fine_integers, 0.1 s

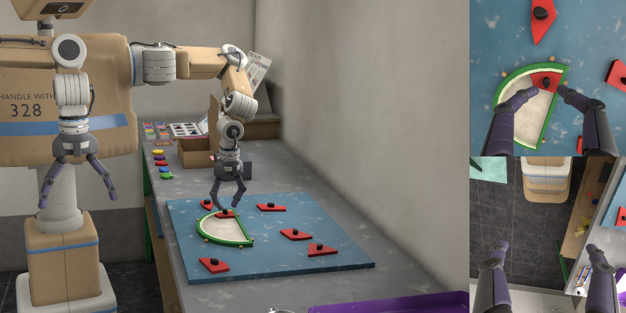R 346 23 250, 0 0 -100, 0 100 0, 126, tips 0 -74 146, 0 74 147. L 40 481 63, -5 -1 -100, -16 99 0, 29, tips 0 23 146, 0 -23 146. Base. Camera 1545 -97 693, -89 35 -29, 37 93 1
34585,2276,24959,3,31413,-2,12610,0,-7439,14612,0,7364,14674,3972,48078,6264,2419,-30835,35,2879,0,2287,14560,0,-2252,14632,0,0,0

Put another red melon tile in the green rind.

34560,2263,24962,4,31404,13,12610,0,-7436,14613,0,7360,14675,7319,49840,7620,6196,-30481,7,3026,0,2381,14549,0,-2325,14636,-2,9,-4
